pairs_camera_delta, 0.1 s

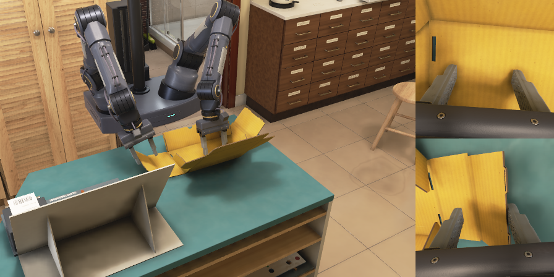R -211 61 1634, 27 79 55, -87 45 -23, 55. L 27 40 1758, 11 94 33, -88 25 -40, 70. Base. Camera 1884, 2 -84 -54

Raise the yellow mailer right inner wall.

R: position x=+21 y=-34 z=-11 rotation rx=+7.7 ry=-0.7 rz=-5.1 grip=-10 | L: position x=+0 y=+8 z=+5 rotation rx=+0.3 ry=-0.1 rz=-0.1 grip=+1 | base forward=+0 left=+0 turn_left=+0.0
